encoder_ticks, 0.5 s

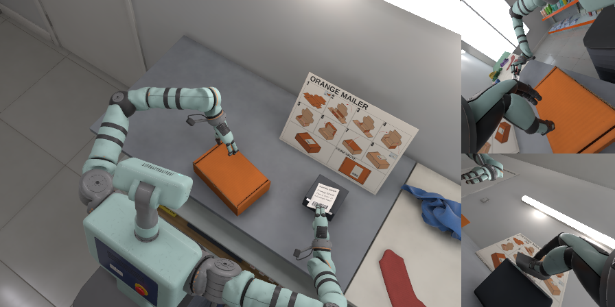R joints 60 101 -91 114 66 67 -20, 514 -344 918, 78 44 -44, 38 22 90, 0, tips 13 37 104, 14 45 105, 5 37 54. L joints 96 51 -61 94 141 -84 -14, 494 29 986, 0 0 -100, 20 98 0, 44, tips 13 -11 105, 17 -68 105, 3 -68 105. Torso joints 165. Base. Camera -121 -403 2300, 40 27 -87, 57 -82 1
2732,3195,1015,3350,2798,2814,1820,0,13,37,104,14,45,105,5,37,54,3142,2632,1354,3121,3651,1089,1885,44,13,-11,105,17,-68,105,3,-68,105,165,0,0,2048

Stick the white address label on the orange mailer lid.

2755,3253,1041,3387,2807,2783,1863,0,14,43,101,15,39,102,5,38,53,3142,2632,1354,3120,3651,1089,1884,44,13,-11,105,17,-68,105,3,-68,105,165,0,0,2048
